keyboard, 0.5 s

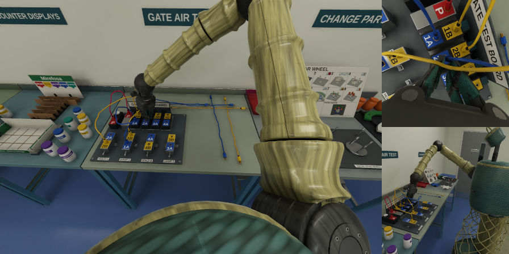R -243 565 629, -20 96 19, 67 -1 74, 15. Base. Head -30 46. Camera 670, 0 72 69, 100 0 0

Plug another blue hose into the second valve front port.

> a1 f15 s2 i2 x14
